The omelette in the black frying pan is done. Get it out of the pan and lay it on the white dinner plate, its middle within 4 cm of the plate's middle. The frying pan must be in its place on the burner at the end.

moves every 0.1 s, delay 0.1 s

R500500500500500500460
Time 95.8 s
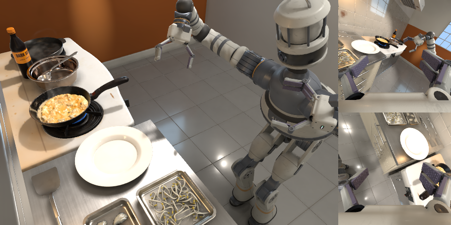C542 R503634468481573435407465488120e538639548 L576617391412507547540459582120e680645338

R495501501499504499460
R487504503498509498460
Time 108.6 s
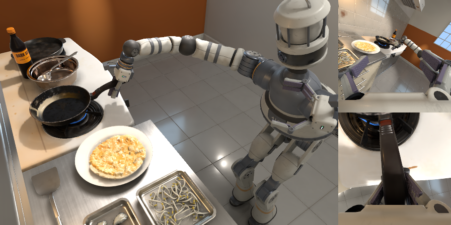C542 R437679481458590487471501596023e520640519 L576617391412507547540459582120e680645338

R501500500500501500540
R500500499500500500526
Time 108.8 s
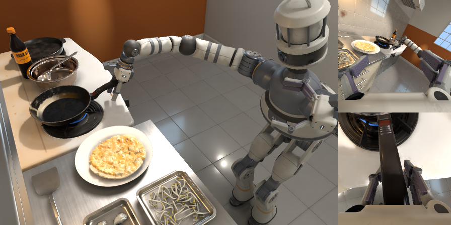C542 R437679480458590487471501596046e520640519 L576618391412507547540459582120e680645338

R500500500
hold
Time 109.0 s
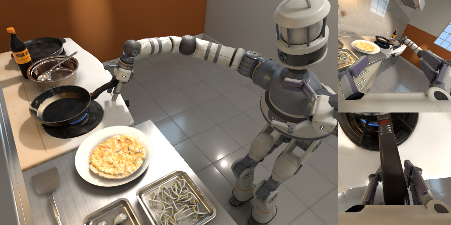C542 R437679480458590487471501596063e520640519 L576617391412507547540459582120e680645338

hold
R501498500
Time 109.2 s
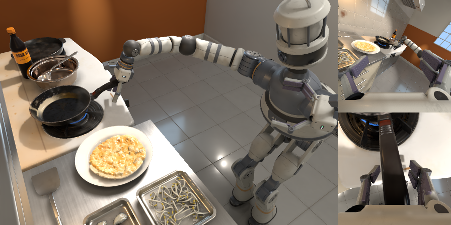C542 R437679480458590487471501596072e520640519 L576617391412507547540459582120e680645338

R503491501
R507481502
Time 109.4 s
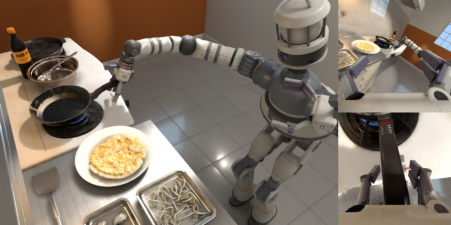C542 R437678481458590487471501596072e520640520 L576617391412507547540459582120e680645338

R512468504499500501500
R516458506499500503500
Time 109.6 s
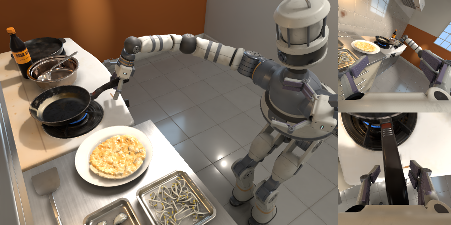C542 R439672481457589486471501596072e521638521 L576617391412507547540459582120e680645338

R520451509498500506500
R523449510498499508500
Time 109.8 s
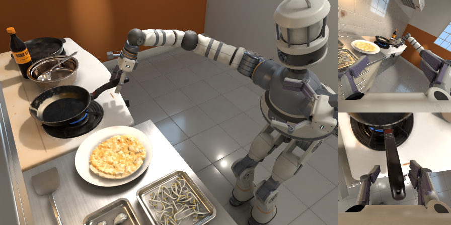C542 R443662483454588485471501596072e523635526 L576617391412507547540459582120e680645338

R523451510497499511500
R521455509497499512500
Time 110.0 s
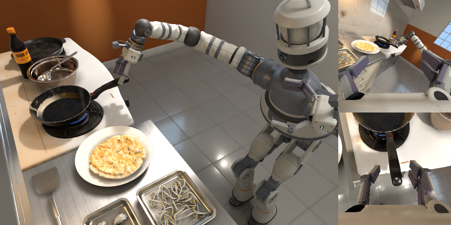C542 R448652485448584484470500595072e526634531 L576617391412507547540459582120e680645338

R517465508497499510500
R512476506498499507500
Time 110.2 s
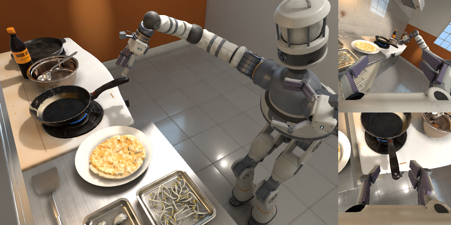C542 R452645486441579482470500595072e529633536 L576617391412507547540459582120e680645338

R506488503
R502496501499500501500
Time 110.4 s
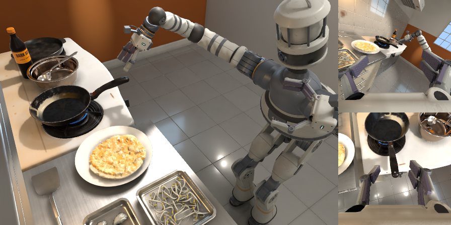C542 R453642487439577481469500595072e530633537 L576617391412507547540459582120e680645338

R500500500
hold
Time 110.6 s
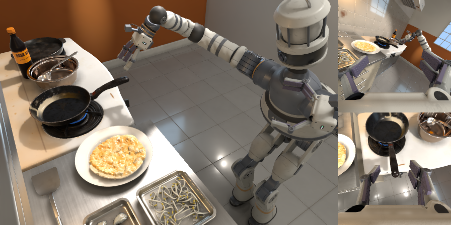C542 R453642487439576480470500595072e530634538 L576617391412507547540459582120e680645338

hold
hold
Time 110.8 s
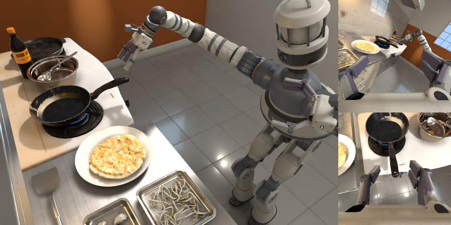C542 R453642487439577480470500595072e530633538 L576617391412507547540459582120e680645338

hold
hold
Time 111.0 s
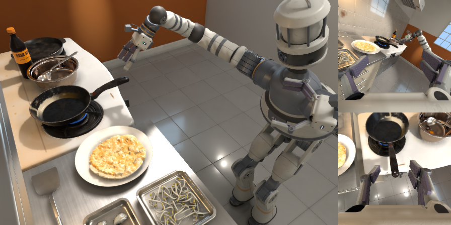C542 R453642487439577480470500595072e530633538 L576617391412507547540459582120e680645338

hold
hold
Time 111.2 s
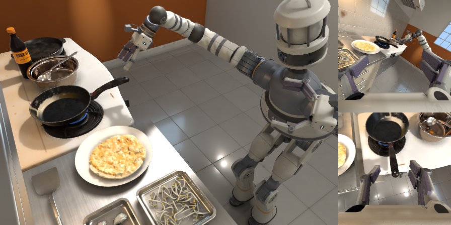C542 R453642487439577480470500595072e530633538 L576617391412507547540459582120e680645338

hold
hold
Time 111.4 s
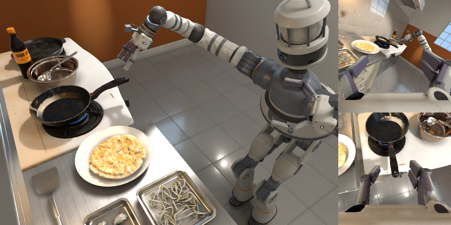C542 R453642487439577480470500595072e530633538 L576617391412507547540459582120e680645338

done
